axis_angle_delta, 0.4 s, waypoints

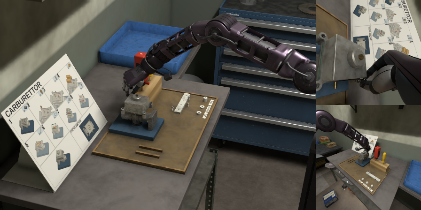R 21 -782 1029, -19 -31 -93, 80 -59 4, 0, tips 13 31 104, 13 49 106, 6 37 59, -8 34 52, -18 33 48. Base. Camera 1494 -35 2002, -78 -34 -53, -40 91 1

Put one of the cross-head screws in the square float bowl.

position: 0.0 0.0 -0.9; rotation: -0.08 -0.99 0.12 0.5; thumb: 0.0 0.4 -0.1; index: 0.0 -0.3 -0.1; middle: 0.0 0.0 0.1; ring: 0.0 0.0 0.0; little: 0.0 0.0 0.0
base: 0.0 0.0 0.0
